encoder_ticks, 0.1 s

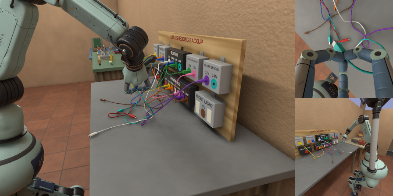R joints 22 15 102 45 69 47, 453 -21 168, 12 60 -79, 1 -79 -61, 2, tips 0 -7 130, 9 3 133, -9 3 133. Torso joints 171. Base. Camera 315 -786 424, 22 91 -35, 97 -25 -4
2300,2214,3205,2559,2838,2584,2,0,-7,130,9,3,133,-9,3,133,171,0,0,2048

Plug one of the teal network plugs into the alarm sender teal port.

2330,2195,3213,2611,2791,2657,0,0,-3,128,-2,-1,125,2,-1,125,171,0,0,2048
